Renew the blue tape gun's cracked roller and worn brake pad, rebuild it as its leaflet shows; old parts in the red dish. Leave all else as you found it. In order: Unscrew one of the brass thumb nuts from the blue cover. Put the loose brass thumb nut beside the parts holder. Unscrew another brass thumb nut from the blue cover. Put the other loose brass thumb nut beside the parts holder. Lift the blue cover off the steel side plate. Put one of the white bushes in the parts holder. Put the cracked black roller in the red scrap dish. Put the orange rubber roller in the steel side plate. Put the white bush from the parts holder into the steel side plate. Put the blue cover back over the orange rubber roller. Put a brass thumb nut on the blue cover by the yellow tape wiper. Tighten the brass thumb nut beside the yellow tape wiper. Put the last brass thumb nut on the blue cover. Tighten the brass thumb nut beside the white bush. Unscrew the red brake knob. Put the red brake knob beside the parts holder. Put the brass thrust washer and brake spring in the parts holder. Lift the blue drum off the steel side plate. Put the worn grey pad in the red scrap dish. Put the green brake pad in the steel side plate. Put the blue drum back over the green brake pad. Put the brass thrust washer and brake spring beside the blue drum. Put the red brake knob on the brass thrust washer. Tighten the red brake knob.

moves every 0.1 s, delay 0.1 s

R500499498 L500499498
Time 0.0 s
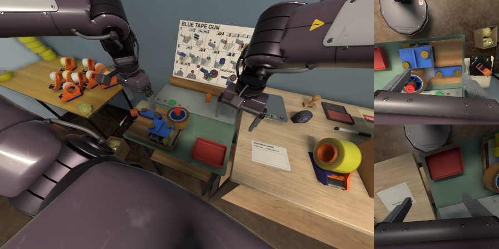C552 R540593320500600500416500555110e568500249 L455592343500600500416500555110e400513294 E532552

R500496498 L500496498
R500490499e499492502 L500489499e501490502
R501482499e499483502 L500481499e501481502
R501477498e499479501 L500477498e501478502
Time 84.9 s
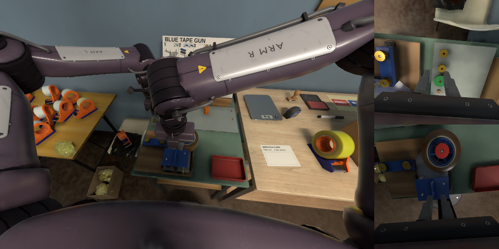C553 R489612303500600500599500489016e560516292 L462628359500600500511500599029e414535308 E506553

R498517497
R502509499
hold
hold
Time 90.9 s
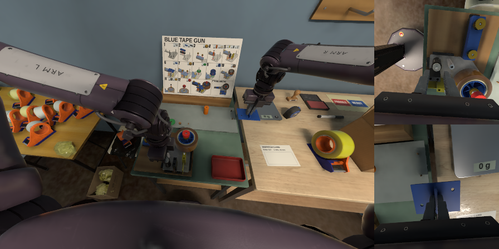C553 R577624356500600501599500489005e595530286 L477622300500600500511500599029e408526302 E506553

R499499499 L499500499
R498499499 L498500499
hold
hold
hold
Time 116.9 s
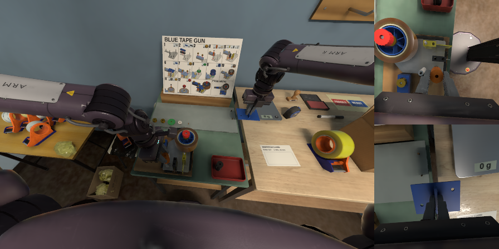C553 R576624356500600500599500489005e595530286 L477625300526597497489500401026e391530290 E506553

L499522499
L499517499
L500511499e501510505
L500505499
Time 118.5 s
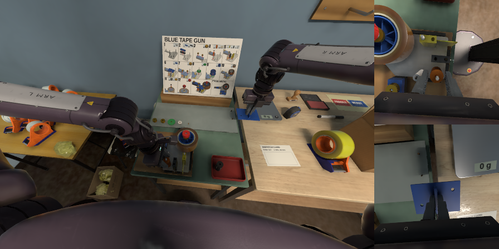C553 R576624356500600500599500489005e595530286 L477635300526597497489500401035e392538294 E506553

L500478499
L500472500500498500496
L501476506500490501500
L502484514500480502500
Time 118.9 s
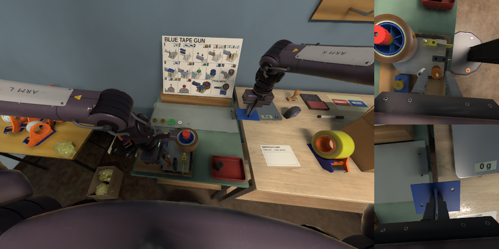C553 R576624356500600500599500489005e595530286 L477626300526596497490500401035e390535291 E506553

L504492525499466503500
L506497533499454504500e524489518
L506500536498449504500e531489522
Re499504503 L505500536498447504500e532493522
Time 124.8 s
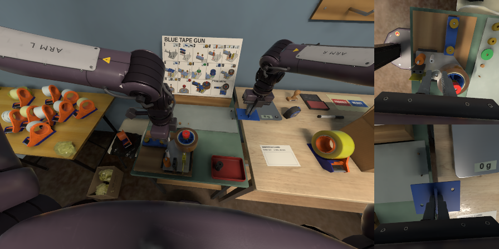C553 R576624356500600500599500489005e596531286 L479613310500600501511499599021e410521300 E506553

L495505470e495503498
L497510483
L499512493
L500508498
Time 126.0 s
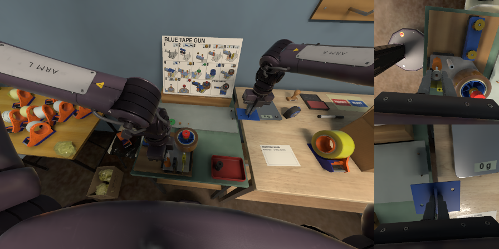C553 R576624356500600500599500489005e596531286 L477621300500600500511500599021e408524301 E506553

L500515498
L499509498
L499504499
hold
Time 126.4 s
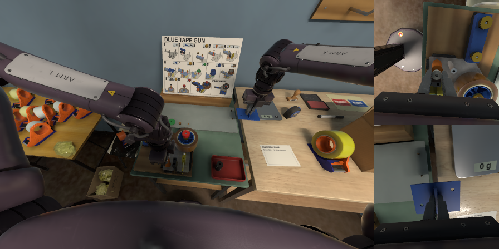C553 R576624356500600500599500489005e595531286 L477627300500600500512500599021e410528303 E506553

hold
hold
L499504499
L499508499
L499509499
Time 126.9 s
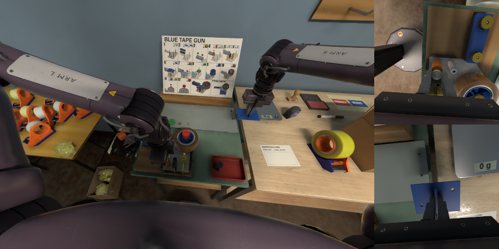C553 R576624356500600500599500489005e595531286 L477628300500600500512500599021e410528304 E506553

L499508498
L499505498
hold
hold
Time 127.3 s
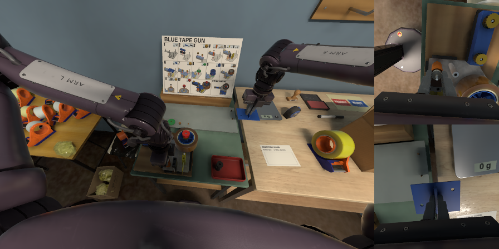C553 R576624356500600500599500489005e595531286 L477632299500600500511500599021e411530305 E506553

L499500499500500500514
L499500499500500500509
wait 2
L500499499
hold
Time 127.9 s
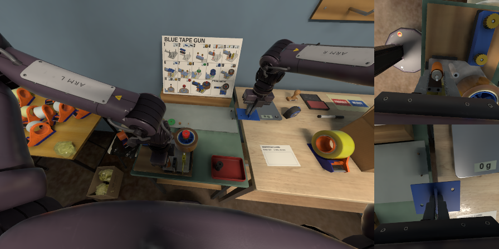C553 R576624356500600501599500489005e596531286 L477632300500600500512500599030e411531305 E506553

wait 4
L500500499
hold
hold
L500499499
hold
Le502497500
L500496499
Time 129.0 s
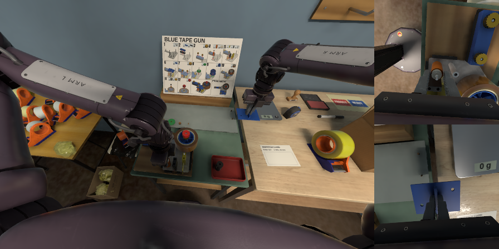C553 R576624356500600500599500489005e596531286 L477632300500600500511500599030e411531305 E506553

R499498498 L500492499
R498492498 L499486499
R495485496 L499482500500500500503
R484484489 L498482506
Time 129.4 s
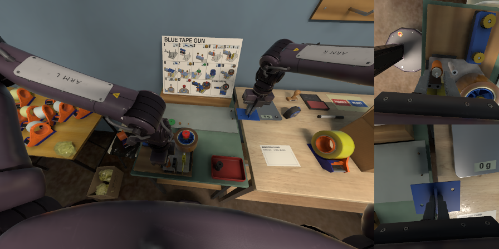C553 R576623356500600500599500489005e595530286 L477629300500600500511500599030e410528304 E506553

R472487481 L496485514
R461492475 L493491529
R454497471 L490498542e496501498
R452500470 L489500548e500501500
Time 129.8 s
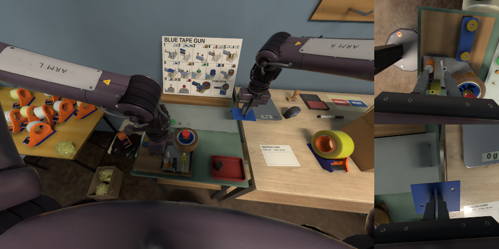C553 R565617349500600501599500489005e596527284 L476622308500600500512500599033e407526301 E506553

R452500470 L489499550e502501502
R452499469 L489499551e506502505
R452499469 L489500550e510502507
R452500469 L489500550e514502509
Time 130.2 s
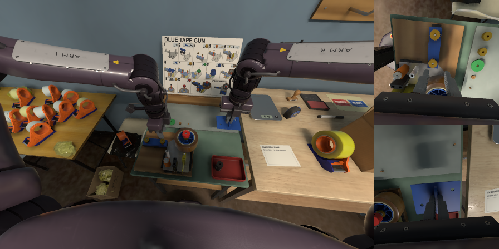C553 R543617336501600501599500489005e594526285 L471622330500600499512501599033e408527302 E506553

R452500468 L490501550e517503511
R452500469 L490507548e520507513
R452499470e467490510 L491515544e522512515
R452499469e463488508 L493525534e519519515
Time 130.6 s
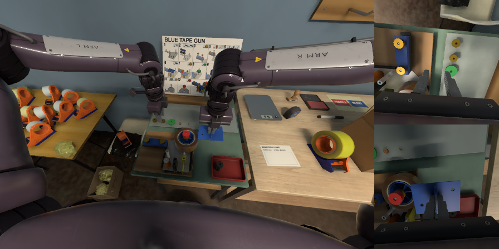C553 R522618323500600501599500489005e584526290 L467624352500600499512501599033e415528306 E506553

R453499469e463495509 L496533520e511528514
R453500469 L499529509e505525510
R454500470 L500519502
R461501474 L501508499
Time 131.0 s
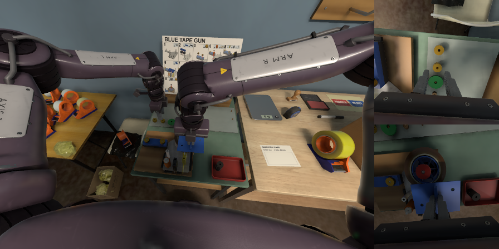C553 R500618310501600501599500489005e568522294 L465636363500600499511501599033e420538311 E506553

R470503480
R484508488
R495512495
R500509499
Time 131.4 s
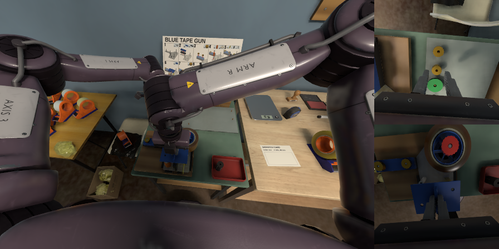C553 R487620302501600501599500489005e556524297 L465639363500600500512500599033e421539312 E506553

hold
hold
hold
hold
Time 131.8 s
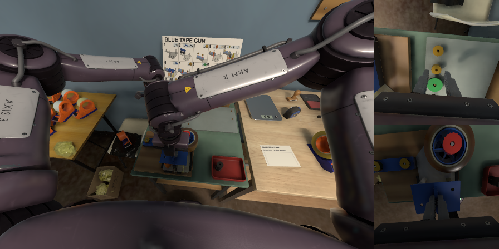C553 R486623302500600500599500489005e555526297 L465639363500600500512500599033e420539311 E506553

hold
R503499499 L501499498
hold
hold
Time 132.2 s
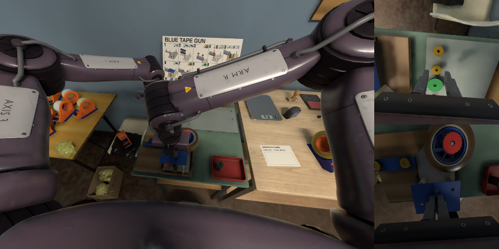C553 R486622302500600500599500489005e555526298 L465639363500600500512500599033e420539311 E506553

hold
R501504499
R501509499
R501509499
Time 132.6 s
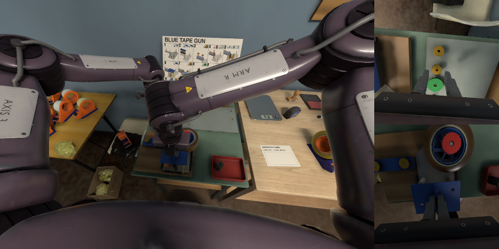C553 R487623302500600500599500489005e555526298 L465639363500600500511500599033e420539311 E506553

R501507499
hold
hold
hold
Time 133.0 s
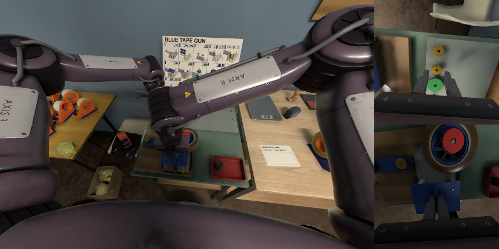C553 R487627302500600500599500489005e555528298 L465639363500600500511500599033e420539311 E506553

R501502499
R501505499
R501506499 L501499499
R501505499
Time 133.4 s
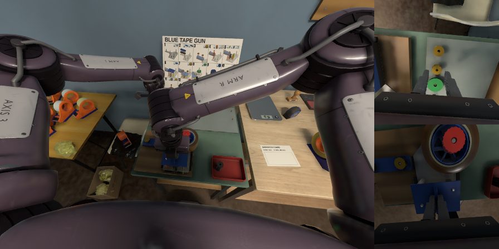C553 R487628302500600500599500489005e555529299 L465639363500600500511500599033e420539311 E506553

hold
R501500498
hold
hold
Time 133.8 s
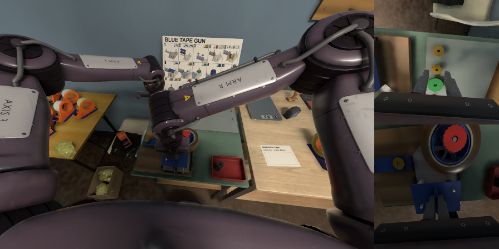C553 R487629302500600500599500489005e554530299 L465639363500600500511500599033e420539311 E506553

R501499499500500500515
R501500499500500500509
hold
hold
R501499499
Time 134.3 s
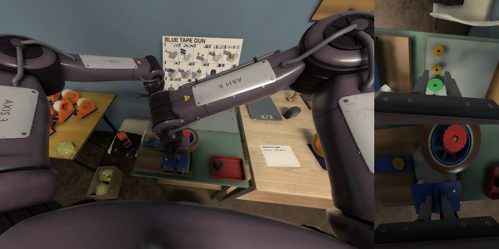C553 R487629302500600500599500489020e554530299 L465639363500600500511500599033e420539311 E506553

hold
hold
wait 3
L501507499
L501515499
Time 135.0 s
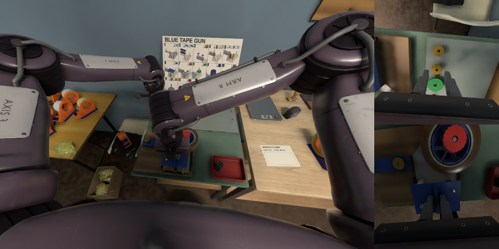C553 R487629302500600500599500489014e554530299 L465639363500600500511500599033e420539311 E506553

L500517499
L500516499
L500509498
L501502498
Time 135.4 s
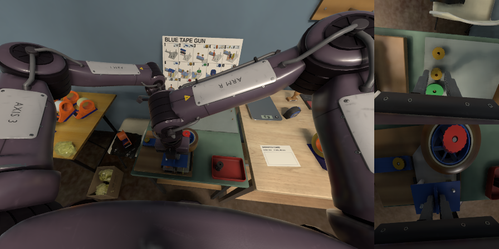C553 R487629302500600500599500489014e554530299 L465646363500600500511500599033e421543313 E506553

hold
L501499499500500500482
hold
hold
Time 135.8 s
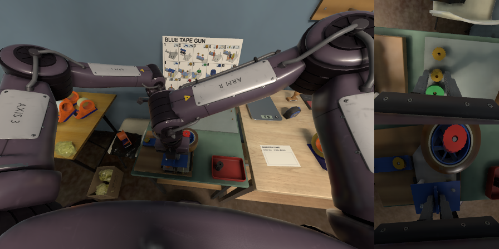C553 R487629302500600500599500489014e554530299 L465647363500600500511500599033e421543313 E506553

hold
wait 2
R501497499
R501495499
R501490499
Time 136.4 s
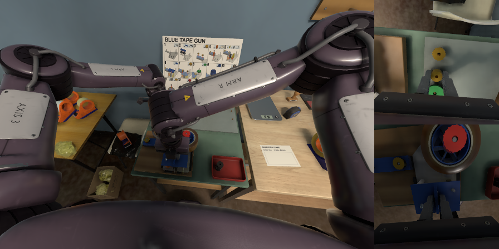C553 R487629302500600500599500489014e554529299 L465647363500600500512500599023e421543313 E506553

R501484499 L500498498
R505472500500502500500 L500494498
R512461502500506500511e516480489 L501488499
R523463508500514500500e525475485 L501474499
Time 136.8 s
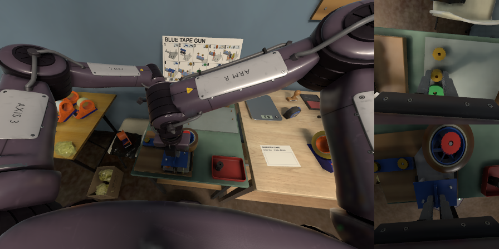C553 R488621302500600500599500487014e557526297 L465646363500600500512500599023e421543312 E506553

R535472513500521500500e533479484 L502461497
R544484517500526500500e539491488 L504451495501502500500
R549495518500528500500e538496488 L506449490500505500500
R550499519500529500500e536496485 L511453481500512500500
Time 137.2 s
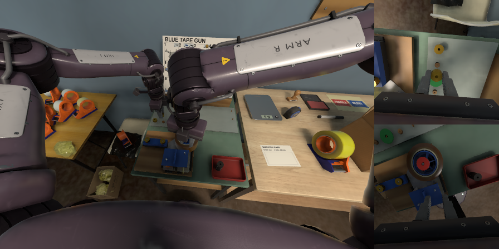C553 R502609308500600501591500459025e571517291 L466630362500600501513499599023e419535310 E506553

R549499520500530500500e534501486 L517461470500518500500
R549499519500530500500e533507488 L521473460499523501500
R549499519500529500500e531508488 L524485454499527501500
R550500519500529499500e525503485 L526494452500529500500
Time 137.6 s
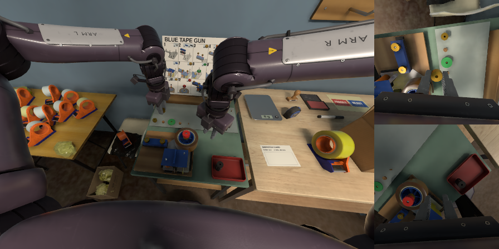C553 R523608317500600500564500423025e587517284 L472613351500600500537499593023e416525305 E506553

R550500520500529499500e520499484 L527498452500529500500
R548499520500529500500e519502486 L527500451499529500500
R547499519500529500500e517506490 L527499451499529500500
R543499517501526499500 L527500452499529500500
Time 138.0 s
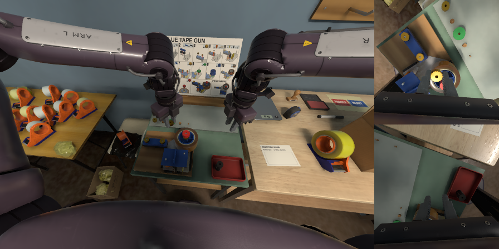C553 R545608326499600500523500403025e598518276 L483612329500600501574500567023e417521303 E506553

R536500514501522499500 L525500454500528499500e517492501
R523504508500514499500 L520502461500523499500e517493501
R510506504500507499500 L515504470499517500500
R502504502 L508509483499510500500
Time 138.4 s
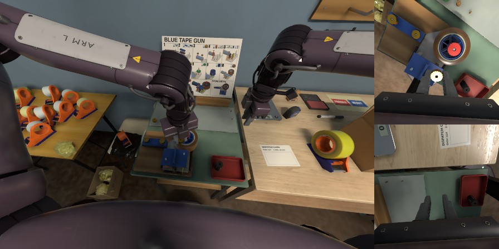C553 R561609332500600500491500400025e603521273 L493613310500600501595500532023e423517303 E506553

R499501500 L502512494
L499508498
hold
hold
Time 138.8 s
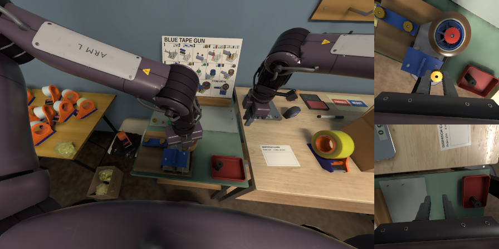C553 R562611333500600500488500401025e603522274 L496617306500600500597500523023e427518305 E506553

hold
hold
hold
R498499500 L498500500
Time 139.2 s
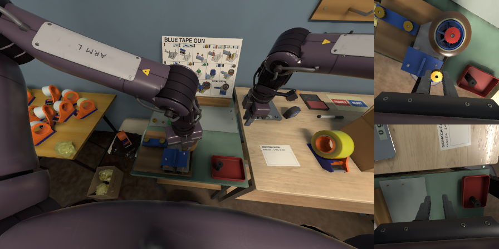C553 R562611333500600500489500401025e603522274 L496617306500600500597500524023e427518305 E506553

R497499500
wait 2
L499499499
hold
L499503499
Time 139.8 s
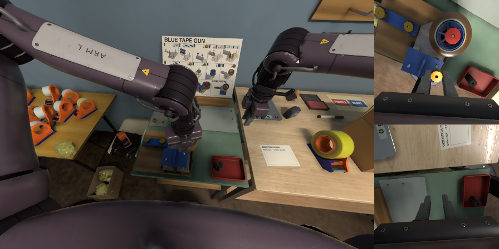C553 R561611333500600500489500401025e603522274 L496617306500600500597500524023e427519305 E506553

L499510499
L499517499
L499522499
L499520499
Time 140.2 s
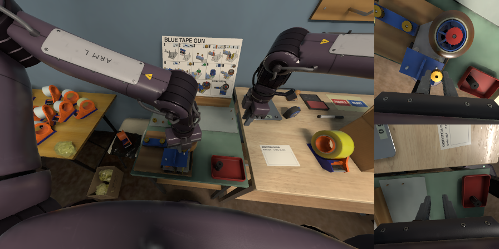C553 R561611333500600500489500401025e603522274 L495621306500600500597500524023e428521307 E506553

L500513499
L499507499
R499499498
hold
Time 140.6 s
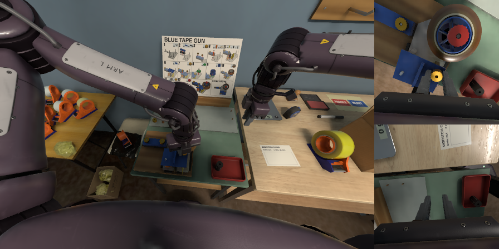C553 R561611333500600500489500401025e603522274 L495628306500600500597500524023e430525309 E506553

L499498499
hold
L499499499
L499500499
L499501499500513500500e502497499
L500501499500537500500
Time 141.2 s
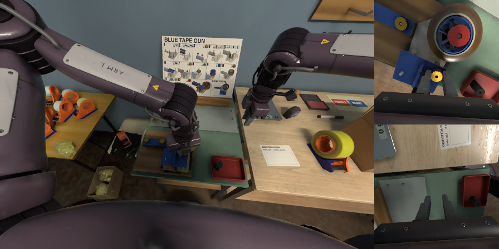C553 R561611333500600500489500401025e603522274 L495628306500600500598500521023e430525309 E506553

L500501499500552500500e504489496
L499501499500557499500
L499501499500557499500
L499501499500557500500e507488494
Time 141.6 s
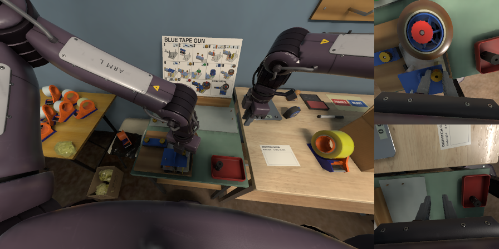C553 R561611333500600500489500401025e603522274 L495628306500600500584500446023e431520307 E506553

L499501499500558500500
L499501499500558499500
L499501499500557500500e508489494
L499501499500557500500
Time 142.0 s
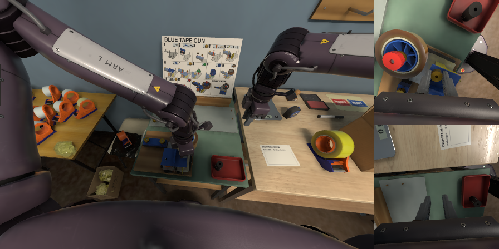C553 R561611333500600500489500401025e603522274 L495628306500600500513500401023e434515304 E506553

L499501499500557500500
L499501499500557500500e511488492
L499501499500558500500
L499501499500558500500
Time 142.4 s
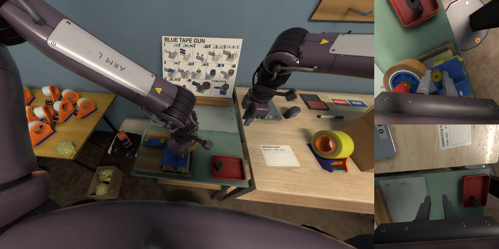C553 R561611333500600500489500401025e603522274 L495628306500600500432500427023e438510301 E506553

L499501499500557500500
L499501499500557500500e513490490
L499501499500544500515
L499501499500521500507
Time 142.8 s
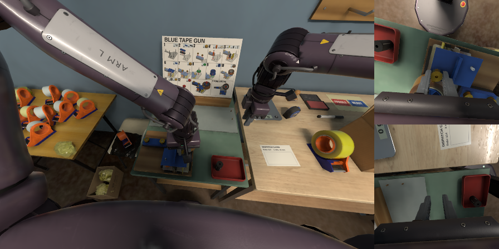C553 R561611333500600500489500401025e603522274 L495628306500600500400500503023e442504296 E506553

hold
hold
hold
hold
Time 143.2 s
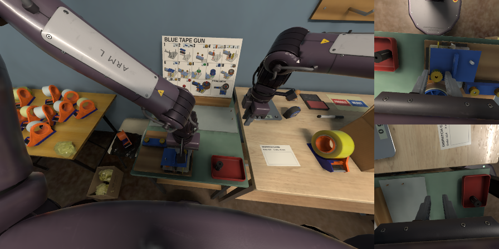C553 R561610333500600500489500401025e603522274 L495628306500600500401500513031e443503295 E506553

hold
hold
L499499499500487500500
L499499499500463500500
L499500499500447500500
